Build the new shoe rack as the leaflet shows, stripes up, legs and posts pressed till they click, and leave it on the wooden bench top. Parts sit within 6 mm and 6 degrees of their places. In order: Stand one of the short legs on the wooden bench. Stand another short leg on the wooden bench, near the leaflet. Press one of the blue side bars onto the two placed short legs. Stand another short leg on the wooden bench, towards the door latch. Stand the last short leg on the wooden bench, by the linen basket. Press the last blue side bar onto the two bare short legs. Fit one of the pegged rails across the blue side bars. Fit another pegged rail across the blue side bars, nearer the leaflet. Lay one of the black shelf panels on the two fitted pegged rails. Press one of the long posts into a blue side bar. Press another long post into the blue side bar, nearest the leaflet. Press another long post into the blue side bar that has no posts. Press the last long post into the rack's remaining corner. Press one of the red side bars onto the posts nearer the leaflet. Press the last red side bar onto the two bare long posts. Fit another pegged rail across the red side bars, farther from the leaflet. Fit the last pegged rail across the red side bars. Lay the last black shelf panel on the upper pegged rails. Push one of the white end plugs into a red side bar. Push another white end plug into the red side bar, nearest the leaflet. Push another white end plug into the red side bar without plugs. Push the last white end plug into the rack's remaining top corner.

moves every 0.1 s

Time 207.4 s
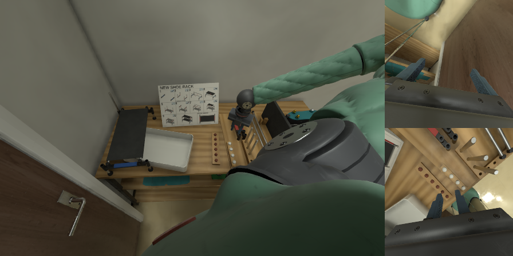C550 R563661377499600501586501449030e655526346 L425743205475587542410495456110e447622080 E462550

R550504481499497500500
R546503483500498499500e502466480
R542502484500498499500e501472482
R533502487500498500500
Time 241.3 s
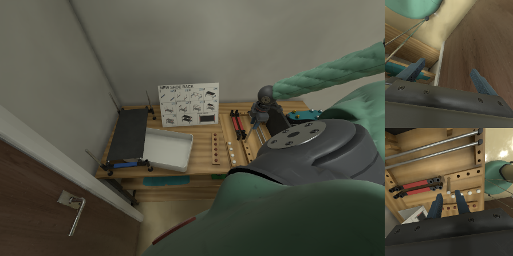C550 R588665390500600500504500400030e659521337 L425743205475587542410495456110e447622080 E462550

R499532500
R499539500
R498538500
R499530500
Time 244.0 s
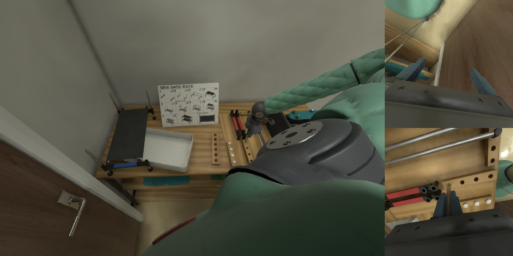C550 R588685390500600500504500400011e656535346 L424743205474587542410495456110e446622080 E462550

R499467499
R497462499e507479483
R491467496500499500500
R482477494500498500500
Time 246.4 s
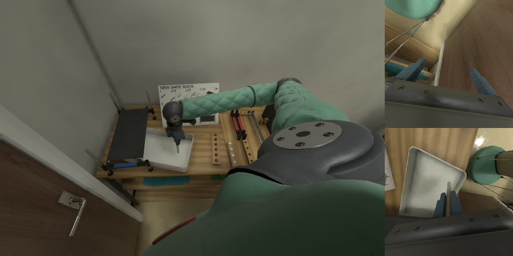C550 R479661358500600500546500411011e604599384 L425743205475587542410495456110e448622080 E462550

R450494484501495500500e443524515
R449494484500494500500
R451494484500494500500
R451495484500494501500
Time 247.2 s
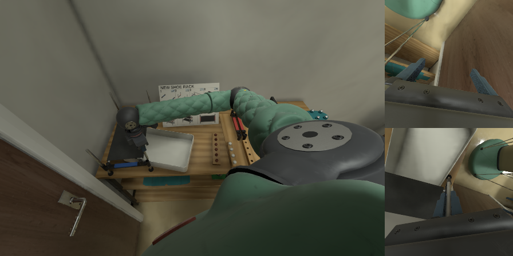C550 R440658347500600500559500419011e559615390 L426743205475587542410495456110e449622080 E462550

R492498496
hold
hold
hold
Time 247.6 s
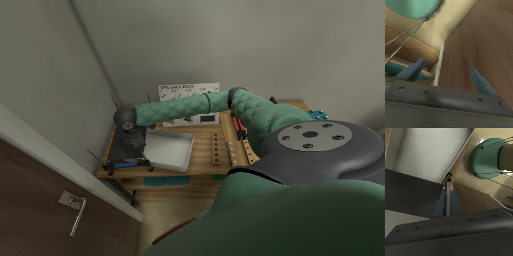C550 R439658347500600500559500419011e556615390 L426743205475587542410495456110e449622080 E462550

hold
hold
R501499500
R502499500
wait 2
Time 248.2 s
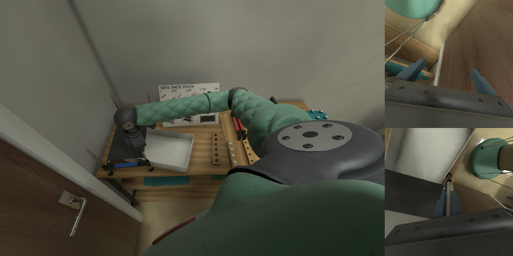C550 R439658347500600500559500419011e556615390 L426743205475587542410495456110e449622080 E462550

hold
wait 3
R502505499
R502511498
R502512498501499500500
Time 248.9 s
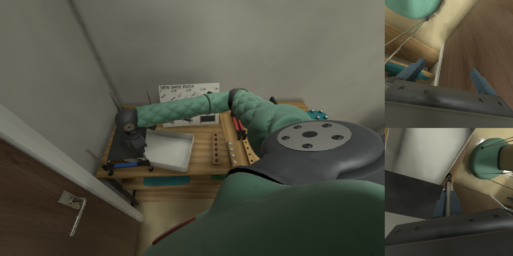C550 R439661347500600500559500419011e557616390 L426743205475587542410495456110e449622080 E462550

R501509499
R501508500500500500500
R501509500
R501510499
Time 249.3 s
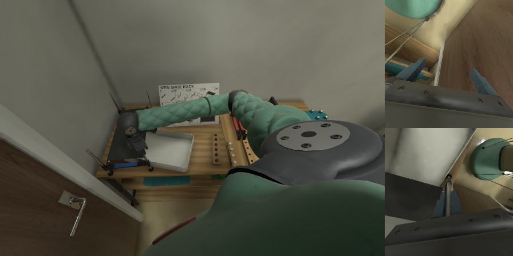C550 R439665347500600500559500419011e557618389 L426743205475587542410495456110e449622080 E462550

R501508499
R501505500
hold
hold
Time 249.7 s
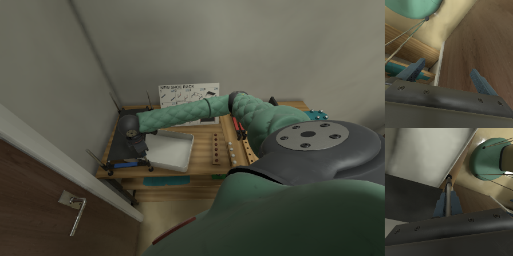C550 R439668347500600500559500419011e557619388 L426743205475587542410495456110e449622080 E462550

R502499499
R502499499500500500513
hold
hold
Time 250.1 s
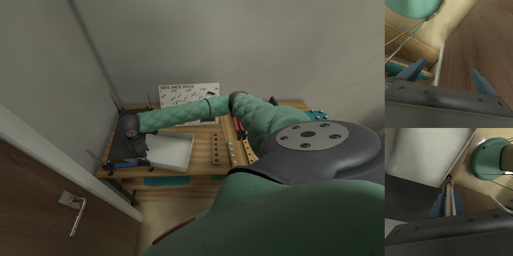C550 R439668346500600500559500419024e558619388 L426743205475587542410495456110e449622080 E462550

hold
hold
hold
hold
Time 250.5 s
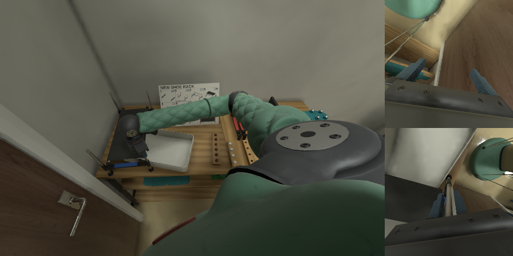C550 R439668346500600500559500419024e557619388 L426743205475587542410495456110e449622080 E462550

hold
hold
hold
R501488500
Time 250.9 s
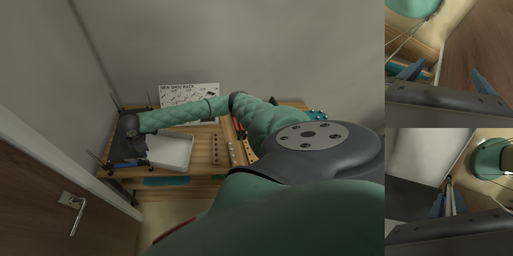C550 R439668346500600500559500419024e557619388 L426743205475587542410495456110e449622080 E462550

R501476500
R500462499
R501453499
R502456500e494481510
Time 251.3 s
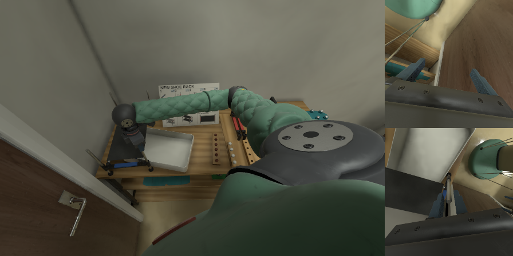C550 R439651346500600500559500419024e555614391 L426743205475587542410495456110e449622080 E462550

R505463502500502500504
R512480506500505500500
R521495511500509500500
R531506517500513500500
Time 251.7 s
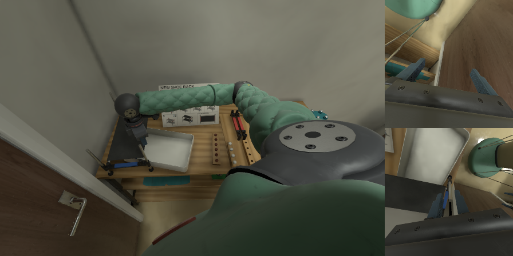C550 R446645350500600500551500414028e561609393 L426743205475587542410495456110e449622080 E462550

R539512522500516500500
R543515525500518500500
R544516525500519501500
R544516525500519500500
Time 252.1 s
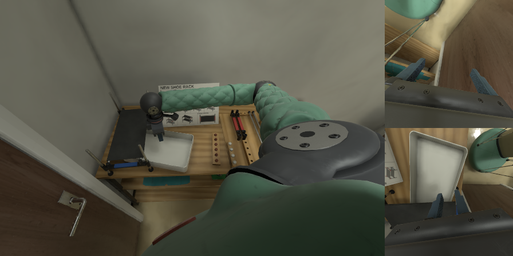C550 R464652361500600500525500403028e583606389 L426743205475587542410495456110e449622080 E462550

R544516525500519500500
R542515525500519500500
R542515524500518500500
R543516525500519500500
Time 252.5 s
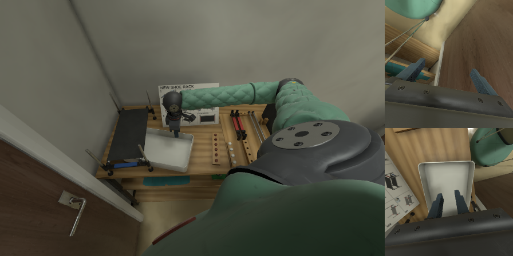C550 R483659373499600500496500400028e605599383 L425743205475587542410495456110e448622080 E462550

R543516525500519500500e541475486
R543515524500519500500
R544515524500519500500
R543515524501519499500
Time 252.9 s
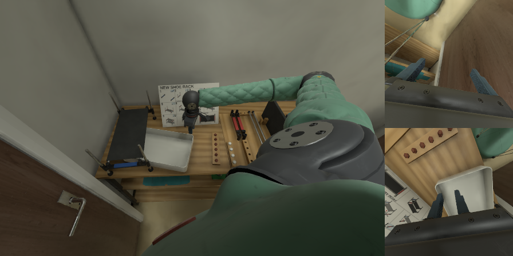C550 R502667384499600500467500406028e623588376 L425742205475587542410495456110e448622080 E462550

R541515524501519499500
R542515525500519500500
R542515524500518500500
R544515524500519500500
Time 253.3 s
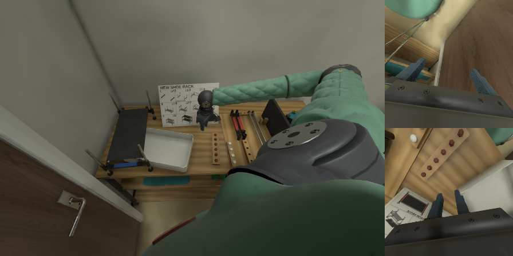C550 R520674395500600500442500419028e634578370 L425743205475587542410495456110e447622080 E462550

R543515524500519500500
R543514525501519500500
R542515524501519500500
R542515524500519500500
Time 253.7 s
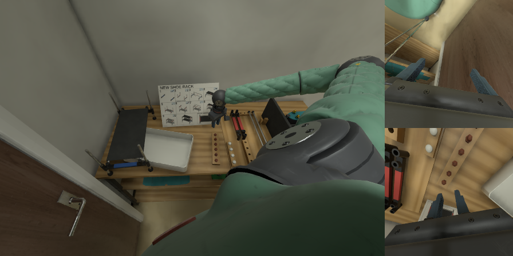C550 R539682407500600500421500439028e641568365 L425743205475587542410495456110e447622080 E462550

R543515524500518500500
R544515525500519500500
R543515524500519500500
R542514525501519500500
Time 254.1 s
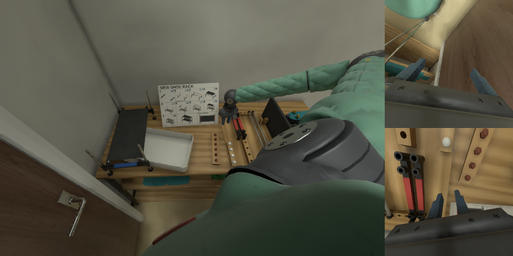C550 R558689418499600500406499465028e644563362 L425743205475587542410495456110e447622080 E462550

R543514525501519499500
R540514522500517500500
R538513521500516500500
R529509516501513500500
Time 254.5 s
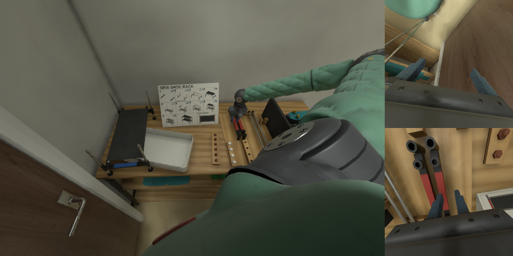C550 R576696429499600500401499490028e645561361 L425743205475587542410495456110e447622080 E462550

R518505510501508500500
R508501504500504499500
R503499500
hold
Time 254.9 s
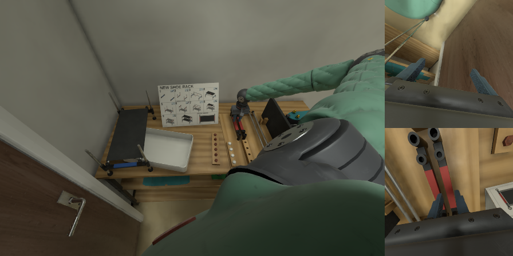C550 R579697430500600500400500496028e645561361 L424743205475587542410495456110e447622080 E462550

hold
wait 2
R499498498
R498497498
hold
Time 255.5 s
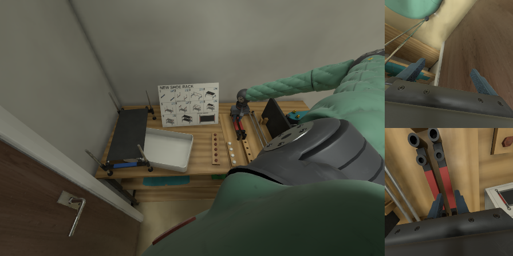C550 R579697430500600500400500495028e645561361 L425743205475587542410495456110e447622080 E462550

hold
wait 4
R500506498
R499515498
R499520498
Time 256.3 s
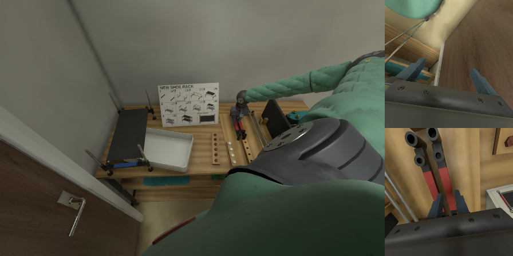C550 R579700430500600500400500495028e645564361 L425743205475587542410495456110e447622080 E462550

R500521499
R500517499
R499512499
R500505499
